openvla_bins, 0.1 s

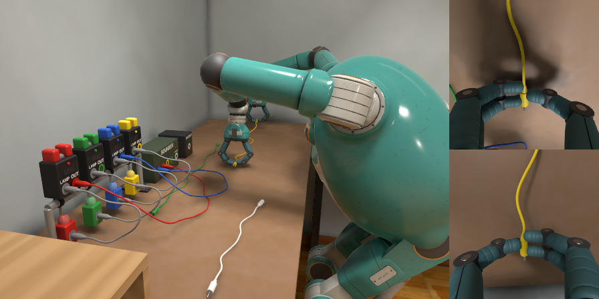R 159 -135 1758, 1 90 43, -98 -8 19, 3, tips 0 -12 129, 12 7 130, -12 10 130. L 37 55 1237, -3 99 15, 97 7 -23, 3, tips 0 11 129, 12 -9 129, -12 -10 130. Base. Camera 414, 0 -96 -29

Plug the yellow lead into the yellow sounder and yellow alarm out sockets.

121 132 112 128 118 126 0 128 128 128 128 128 128 128 128 128 126 122 125 128 132 129 0 128 130 130 128 127 129 128 127 129 128 128 128
